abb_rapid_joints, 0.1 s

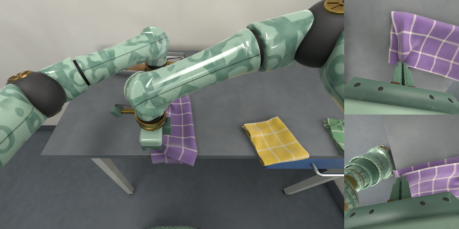R joints 109 2 -110 104 118 -81 32, 372 48 909, 0 1 -100, 100 1 0, 3. L joints 84 10 -78 68 111 -115 4, 565 47 904, 0 1 -100, -100 -1 0, 3. Torso joints 297. Base. Head 0 52. Camera 158 0 1325, 61 0 -79, 0 -100 0
T_ROB_R: MoveAbsJ [108.9,1.8,-110.2,103.6,118.5,-80.6,31.6], vmax, fine, tool0;
T_ROB_R: g_MoveTo 2.8;
T_ROB_L: MoveAbsJ [84.4,10.2,-77.6,68.1,110.9,-114.9,4.3], vmax, fine, tool0;
T_ROB_L: g_MoveTo 3.0;
Set_torso [296.8];
Set_base [0.0,0.0,0.0];
Set_head [-0.1,52.0];

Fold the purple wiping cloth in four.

T_ROB_R: MoveAbsJ [108.6,0.9,-110.4,103.6,118.0,-80.2,32.3], vmax, fine, tool0;
T_ROB_R: g_MoveTo 5.5;
T_ROB_L: MoveAbsJ [83.9,11.5,-77.9,70.3,110.8,-114.7,5.2], vmax, fine, tool0;
T_ROB_L: g_MoveTo 5.9;
Set_head [0.0,52.0];
